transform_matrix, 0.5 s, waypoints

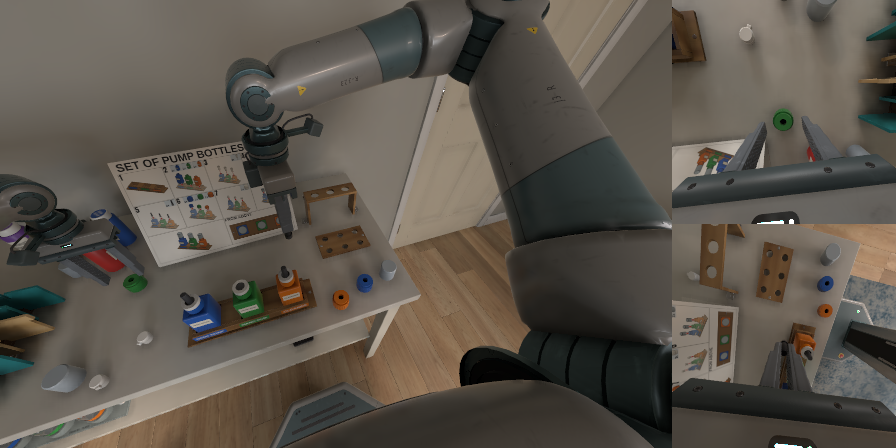R 503 -30 1018, 0 0 -100, -100 -8 0, 11. L 607 400 864, -1 0 -100, -7 100 0, 66. Base. Camera 154 -24 1382, 64 -22 -74, -32 -95 1
right matrix: 0.075 -0.997 0.001 0.503 -0.997 -0.075 -0.005 -0.030 0.005 0.000 -1.000 1.018; gripper: 0.011
left matrix: -0.997 -0.074 -0.005 0.607 -0.074 0.997 -0.002 0.400 0.005 -0.002 -1.000 0.864; gripper: 0.066
base: 0.000 0.000 0.000

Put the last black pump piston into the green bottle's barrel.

right matrix: 0.076 -0.997 -0.002 0.444 -0.997 -0.076 -0.001 0.088 0.001 0.002 -1.000 1.054; gripper: 0.008
